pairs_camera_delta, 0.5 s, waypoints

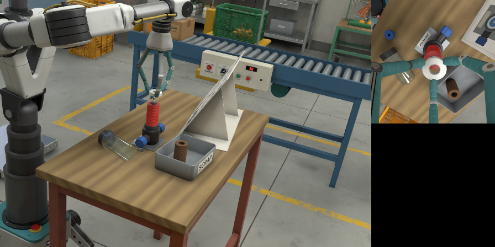R -102 -109 1428, -12 90 42, 95 23 -21, 36, tips 0 -22 199, 22 13 199, -22 14 199. Camera 704, 12 -90 -41

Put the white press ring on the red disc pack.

position x=-4 y=+11 z=+7 rotation rx=-0.1 ry=+0.1 rz=-0.2 grip=-14 thumb thumb_x=+0 thumb_y=+13 thumb_z=-4 index index_x=-17 index_y=-10 index_z=-6 middle middle_x=+18 middle_y=-10 middle_z=-6
